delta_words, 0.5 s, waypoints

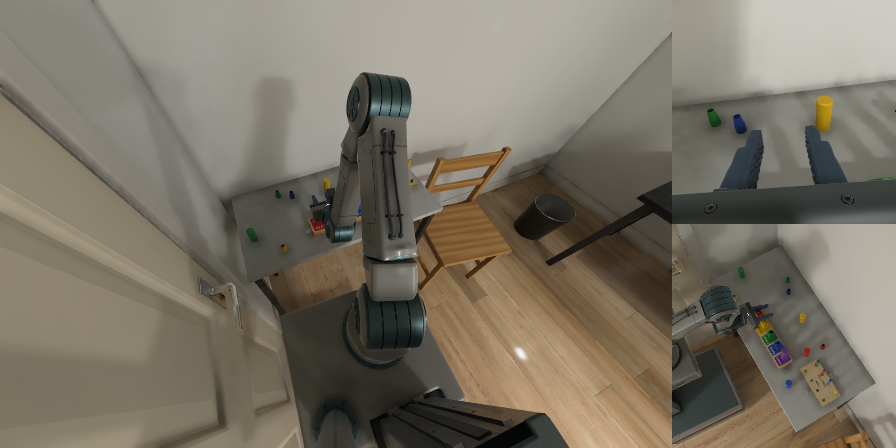R -57 642 565, -31 35 88, 94 0 33, 38. Base. Head -19 55. Camera 774, 0 82 57, 100 0 0

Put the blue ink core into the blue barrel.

R right 160 up 2 away 116 tipnear 33 cw 12 tipright 8 close 9 B500500500
